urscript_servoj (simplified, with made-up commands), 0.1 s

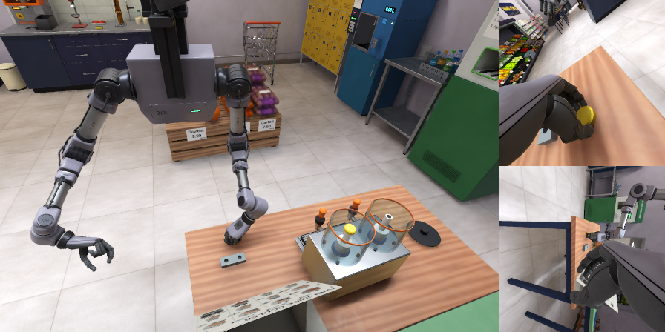R joints -6 38 85 99 -74 -156, 399 -341 133, 67 38 -64, -50 87 0, 36, tips 15 21 125, 23 72 125, 5 72 126, -11 40 66, -27 38 59. L joints -15 2 96 38 -72 -82, 287 180 17, 0 1 -100, -29 96 1, 34, tips 15 -22 124, 23 -71 125, 5 -71 125, -11 -40 65, -27 -38 58. Torso joints 569. Base. Camera 969 100 1038, -75 15 -64, 17 99 3
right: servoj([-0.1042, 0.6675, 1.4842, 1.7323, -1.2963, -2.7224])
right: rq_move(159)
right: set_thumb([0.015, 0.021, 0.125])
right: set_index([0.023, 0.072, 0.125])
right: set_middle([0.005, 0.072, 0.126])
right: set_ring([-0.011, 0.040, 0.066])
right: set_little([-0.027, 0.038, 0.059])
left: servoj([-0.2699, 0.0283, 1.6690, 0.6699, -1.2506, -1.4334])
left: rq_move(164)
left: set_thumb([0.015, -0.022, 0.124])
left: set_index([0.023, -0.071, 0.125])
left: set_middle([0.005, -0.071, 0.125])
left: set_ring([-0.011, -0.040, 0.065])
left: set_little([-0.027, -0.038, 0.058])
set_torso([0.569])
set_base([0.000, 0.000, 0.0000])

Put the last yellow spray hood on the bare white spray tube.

right: set_index([0.023, 0.073, 0.126])
left: servoj([-0.2709, 0.0284, 1.6728, 0.6697, -1.2528, -1.4317])
left: rq_move(204)
left: set_thumb([0.016, -0.033, 0.122])
left: set_index([0.022, -0.065, 0.124])
left: set_middle([0.005, -0.066, 0.124])
left: set_ring([-0.011, -0.040, 0.062])
left: set_little([-0.027, -0.038, 0.056])
